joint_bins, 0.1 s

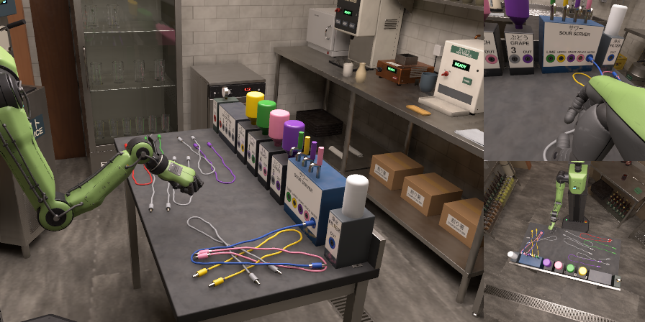R joints 11 8 114 -80 48, 556 -200 120, 30 31 -90, 79 -62 4, 8, tips 17 31 106, 18 63 108, 6 43 74, -10 40 66. Torso joints 778. Base. Camera 107 -1445 845, 41 81 -42, 90 -44 4

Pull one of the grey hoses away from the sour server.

128 128 128 128 128 20 128 128 128 128 128 128 128 128 128 128 128 128 128 118 128 125
